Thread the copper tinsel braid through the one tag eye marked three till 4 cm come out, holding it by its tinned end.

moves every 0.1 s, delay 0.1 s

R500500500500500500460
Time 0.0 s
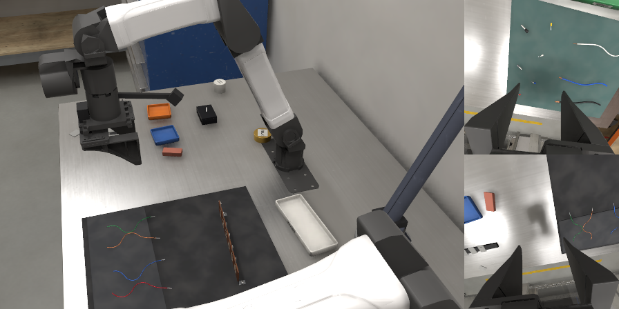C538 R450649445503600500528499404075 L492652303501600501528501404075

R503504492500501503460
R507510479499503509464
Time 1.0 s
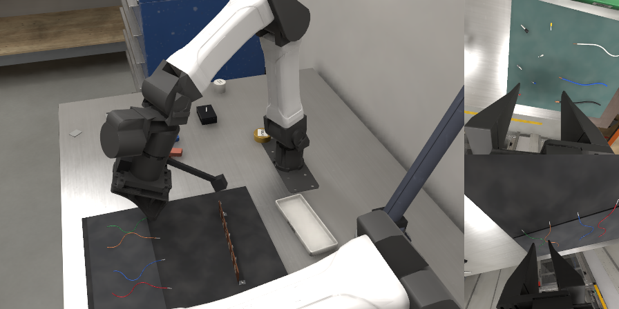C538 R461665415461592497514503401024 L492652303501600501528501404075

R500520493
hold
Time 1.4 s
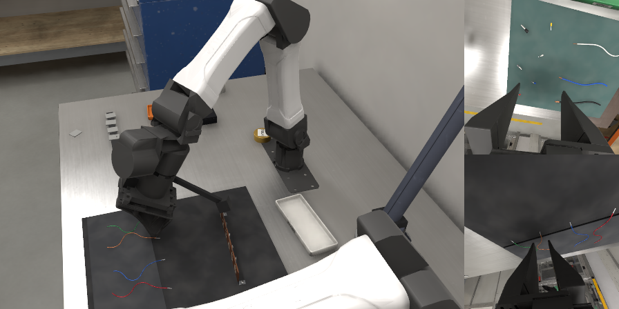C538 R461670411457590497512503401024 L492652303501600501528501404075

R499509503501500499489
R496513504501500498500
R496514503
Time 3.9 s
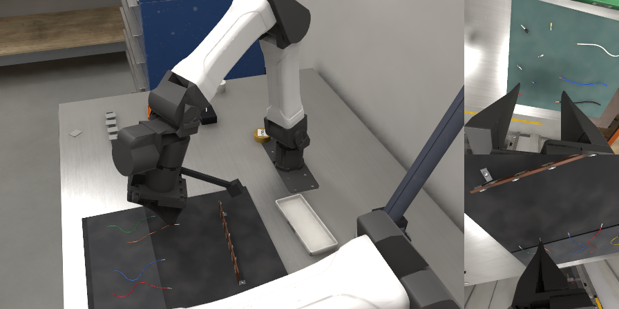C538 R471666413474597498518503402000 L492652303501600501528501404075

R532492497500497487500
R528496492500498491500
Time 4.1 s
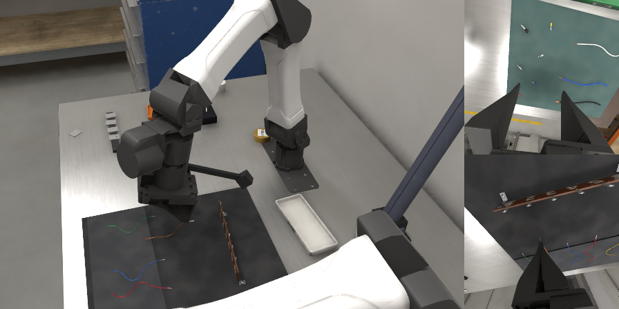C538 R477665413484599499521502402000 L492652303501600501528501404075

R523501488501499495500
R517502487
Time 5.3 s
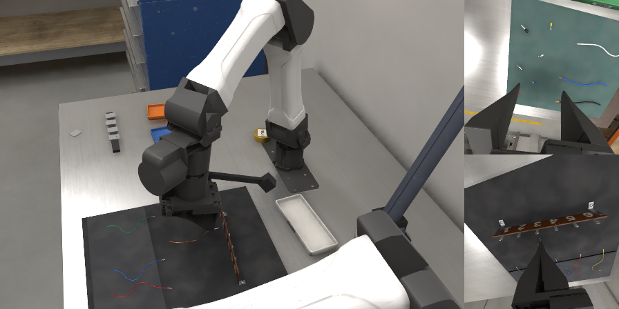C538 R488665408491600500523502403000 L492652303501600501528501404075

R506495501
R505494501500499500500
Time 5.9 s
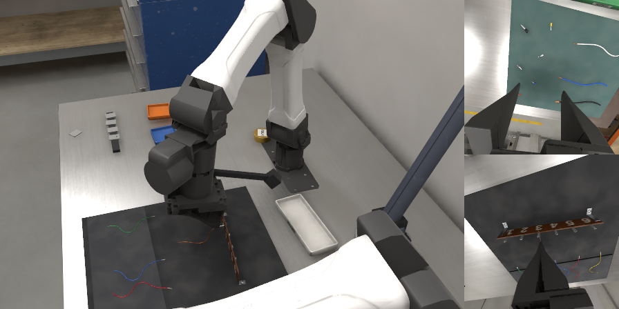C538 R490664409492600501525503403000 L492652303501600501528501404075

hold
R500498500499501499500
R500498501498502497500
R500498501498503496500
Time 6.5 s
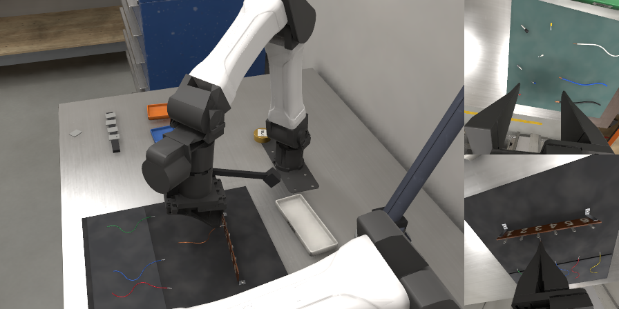C538 R490664409495600500523501403000 L492652303501600501528501404075

hold
hold
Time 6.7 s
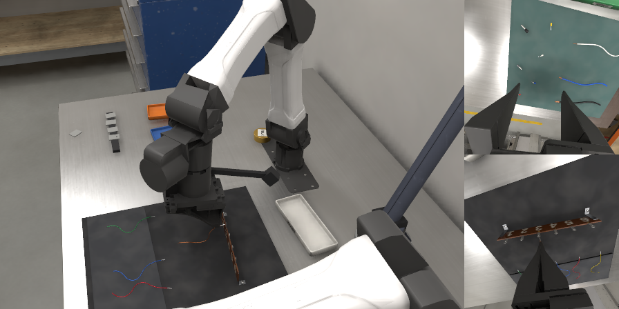C538 R490664409496600499523500403000 L492652303501600501528501404075

hold
R500499500500501500500
R501499500
R502499502501503499500
R504498504502504498500
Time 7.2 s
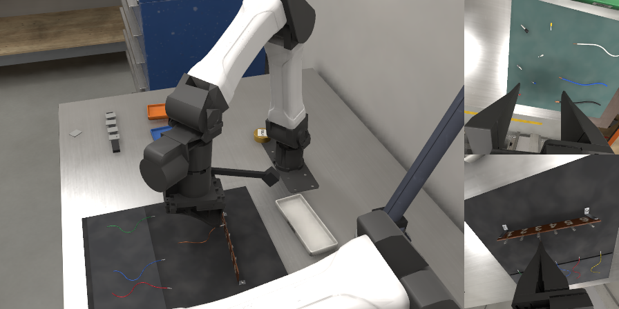C538 R490664409496600499522500403000 L492652303501600501528501404075

hold
R501499502
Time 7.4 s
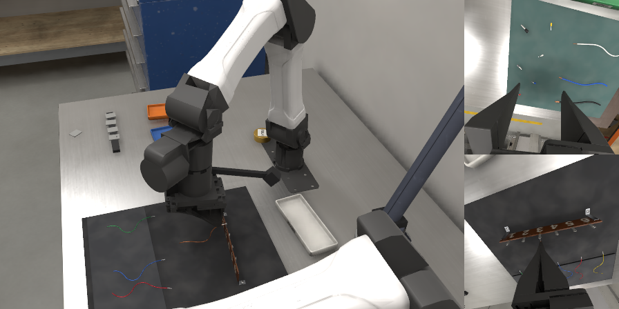C538 R491663409497600500520501402000 L492652303501600501528501404075

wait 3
R504498500500499500500
R507497499500498500500
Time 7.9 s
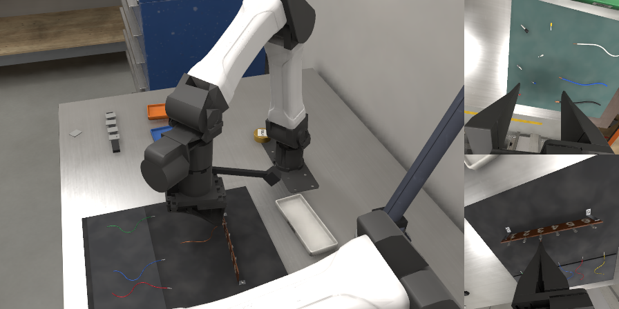C538 R491663410497600501520501402000 L492652303501600501528501404075

R508496500501498499500
R507497500501498499500
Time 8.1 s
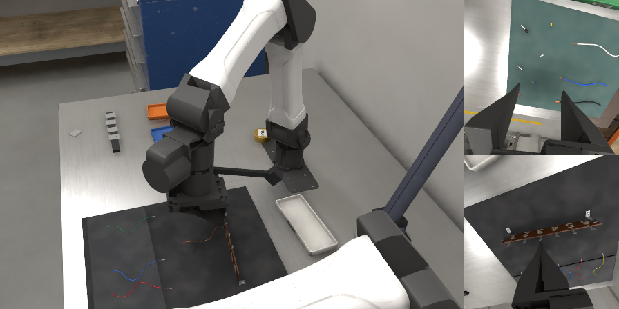C538 R493663410498600501521502402000 L492652303501600501528501404075

hold
hold
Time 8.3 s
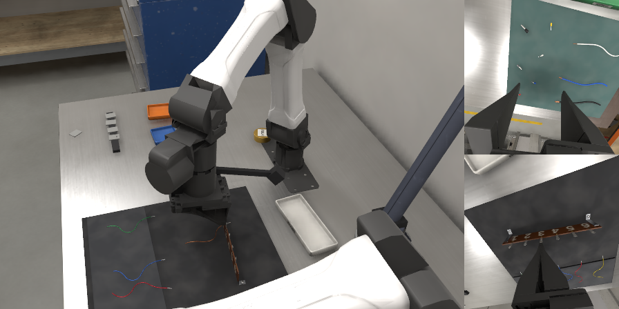C538 R494663410498600502522503402000 L492652303501600501528501404075

hold
hold
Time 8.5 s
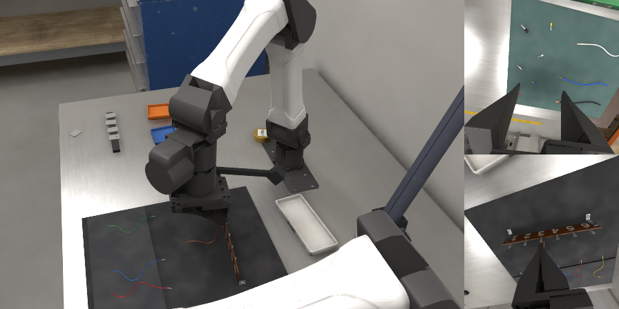C538 R493663410498600502522503402000 L492652303501600501528501404075

R503497499500500500515
hold
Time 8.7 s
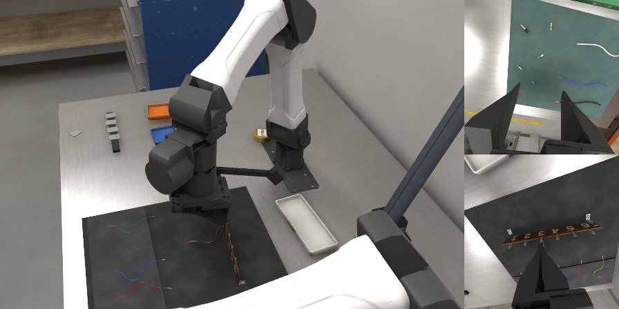C538 R494663410498600502522503402000 L492652303501600501528501404075

hold
hold
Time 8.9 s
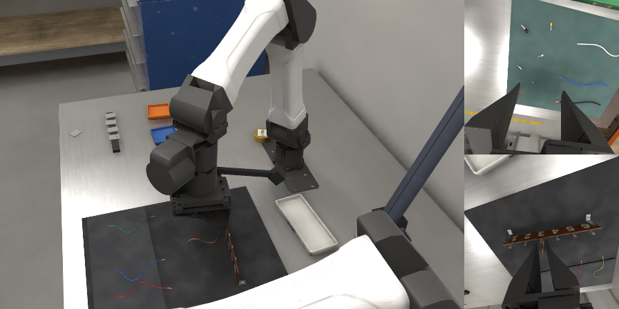C538 R494663410498600503522503403015 L492652303501600501528501404075

R502498499499500500500
R502499499498500504500
R503500500497500510500
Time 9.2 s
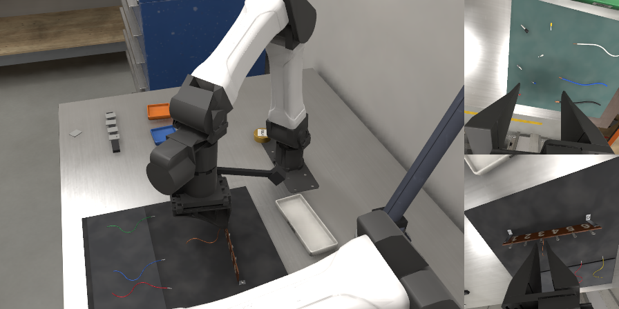C538 R494663410498600503522503402015 L492652303501600501528501404075

R505501501496500514500
R505500501496500515500
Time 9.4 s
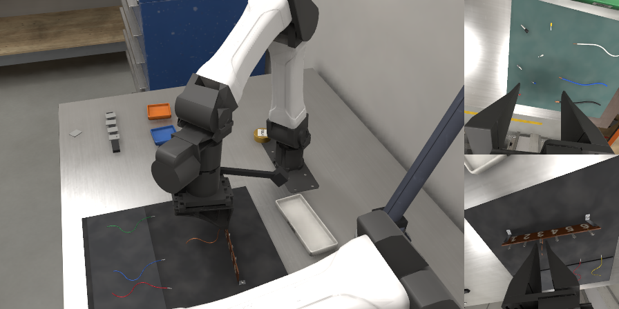C538 R494663410494600501522503402015 L492652303501600501528501404075

R505499501496500515500
R505500502496499515500
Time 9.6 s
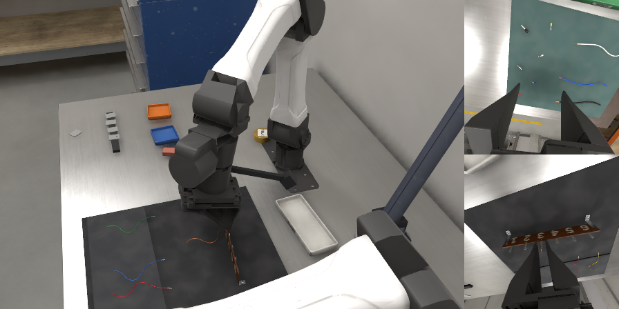C538 R495664410482598498522502402015 L492652303501600501528501404075

R505500502496499512500
R504501502498500507500
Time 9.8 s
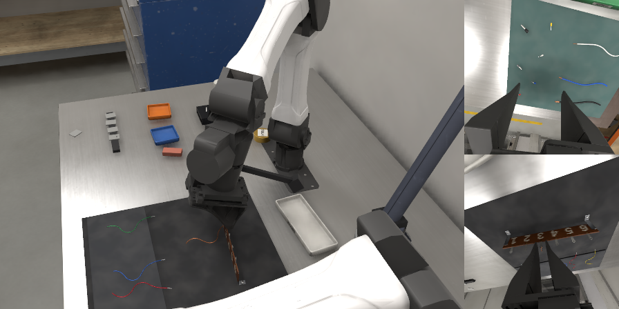C538 R496664410473596495522502403015 L492652303501600501528501404075

hold
hold
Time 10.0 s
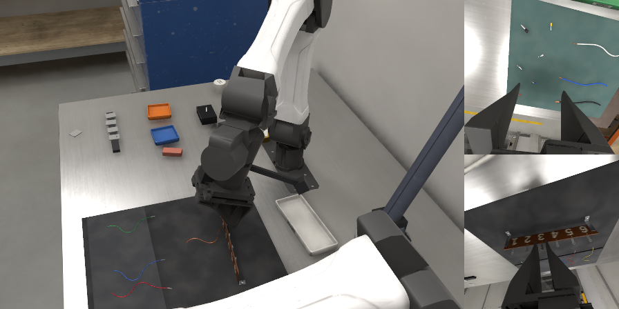C538 R497664410468594494523501403015 L492652303501600501528501404075

hold
hold
R500500500500500501497
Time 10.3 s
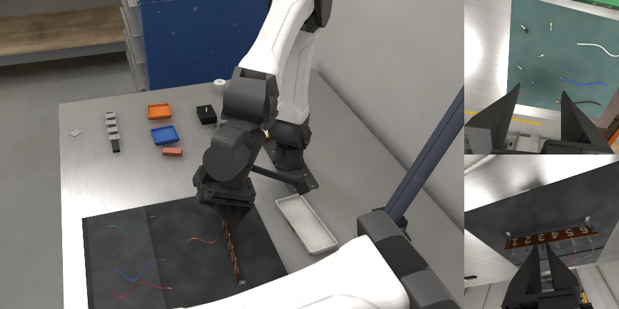C538 R497664410467594494523501403015 L492652303501600501528501404075

hold
R500500500500500500497
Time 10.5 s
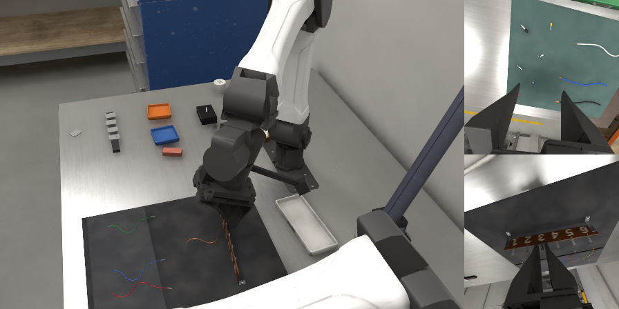C538 R497664410467594494523502403012 L492652303501600501528501404075

hold
R500500500500500500497
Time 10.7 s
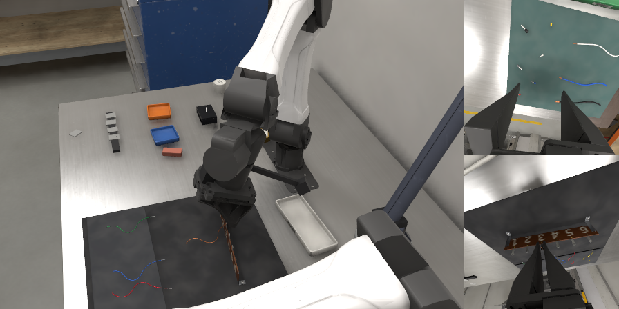C538 R497664410467594494523502403008 L492652303501600501528501404075

hold
R501500500
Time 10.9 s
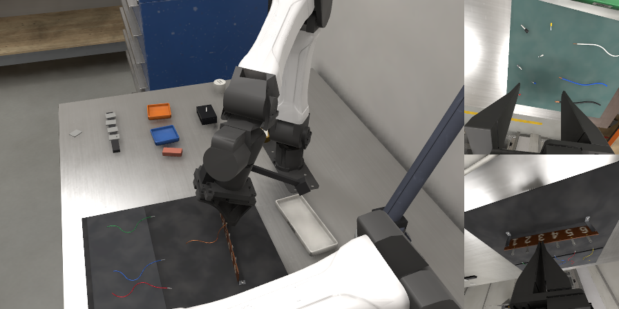C538 R497664411467594494523502403002 L492652303501600501528501404075

hold
hold
R506501503500500501496
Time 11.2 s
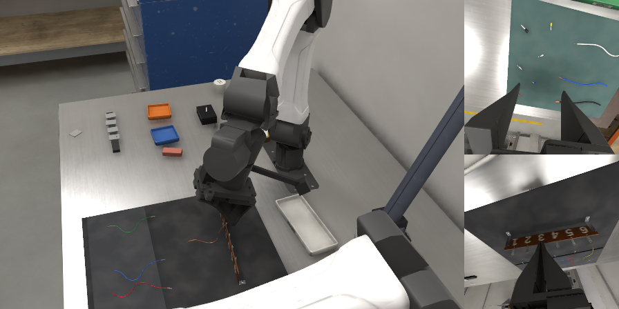C538 R497664410467594494523502403002 L492652303501600501528501404075

R512502505
R515504504500500500500
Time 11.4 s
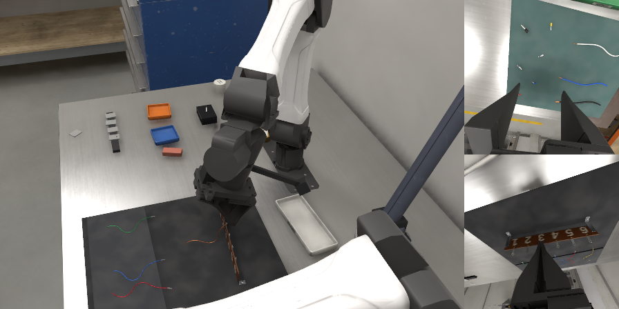C538 R497664410467594494523502403001 L492652303501600501528501404075

R514507502499501498500
R514512503500501497500
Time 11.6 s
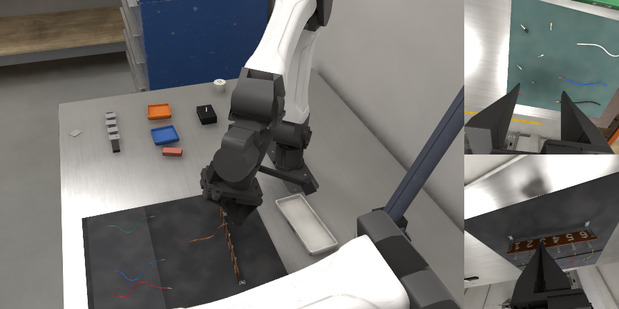C538 R500665411467594494523502403001 L492652303501600501528501404075

R514517505501500496500
R512518504501500496500
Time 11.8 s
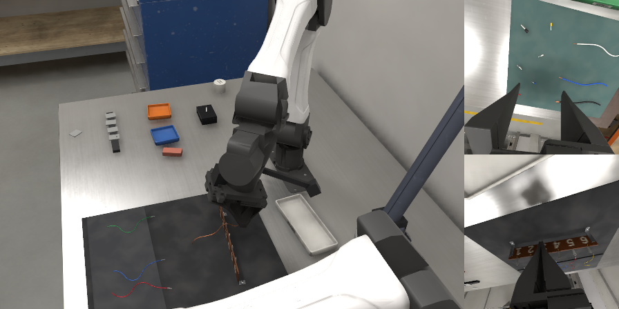C538 R503667412469595494522501402001 L492652303501600501528501404075

R510518503501500496500
R507513501501500497500
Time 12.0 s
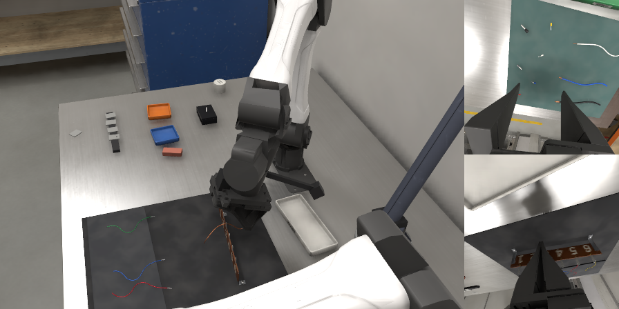C538 R505670413471596495522501403001 L492652303501600501528501404075

R504507501
hold
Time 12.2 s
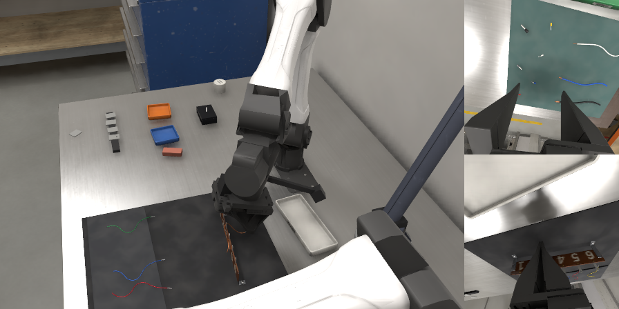C538 R506672413473596495523501403001 L492652303501600501528501404075

hold
R502503500500500499519
